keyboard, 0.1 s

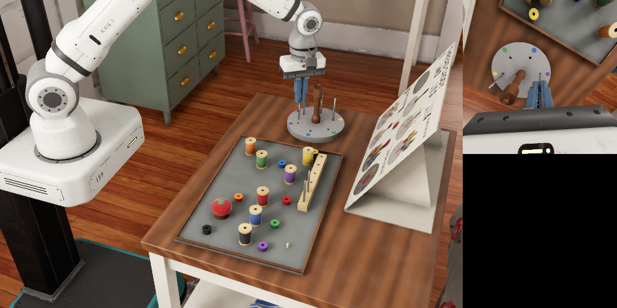R 166 710 1202, 0 100 0, -98 -1 -20, 3. Base. Camera 1595, -2 60 80, 100 3 0

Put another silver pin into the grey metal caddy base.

> f1 x3
